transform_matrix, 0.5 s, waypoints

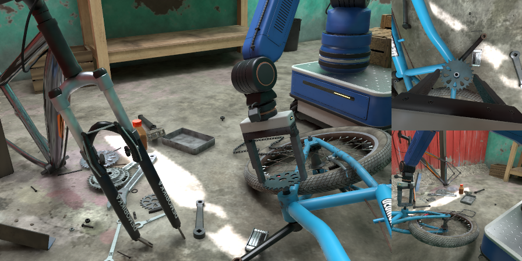R 989 460 193, -16 27 -95, 55 -77 -31, 105. Camera 1532 1148 691, -37 -84 -39, -91 42 -4
matrix: 0.817 0.553 -0.162 0.989 0.576 -0.772 0.270 0.460 0.024 -0.314 -0.949 0.193; gripper: 0.105

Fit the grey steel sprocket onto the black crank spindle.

matrix: 0.817 0.553 -0.162 0.989 0.576 -0.772 0.270 0.462 0.024 -0.314 -0.949 0.191; gripper: 0.095
